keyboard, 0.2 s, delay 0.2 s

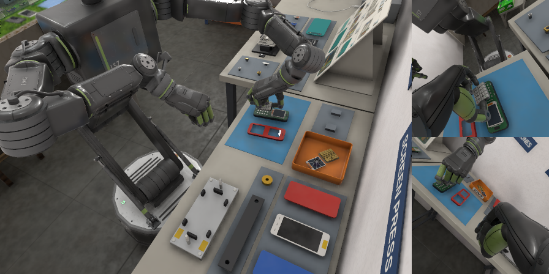R -58 562 578, 17 98 -4, 95 -18 -25, 0, tips 21 44 81, 17 48 124, 6 44 75, -10 40 66, -23 39 60. L 132 624 695, 1 100 -1, 95 -1 -30, 24, tips 17 -20 107, 17 -73 107, 6 -44 64, -10 -42 56, -22 -41 51. Base. Camera 655, -7 73 68, 100 9 0

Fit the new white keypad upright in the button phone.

L> a1 f4 w1 e1 x15
